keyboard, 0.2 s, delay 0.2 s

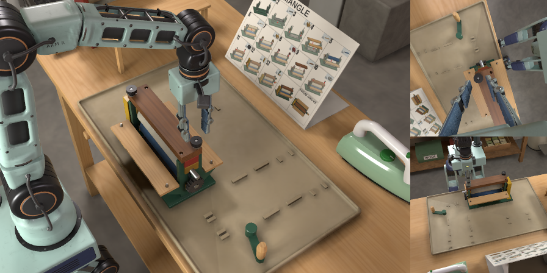R -21 856 780, 0 100 0, -87 0 -49, 41. Base. Camera 1112, 0 75 66, 100 0 0

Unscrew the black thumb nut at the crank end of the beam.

> d1 f14
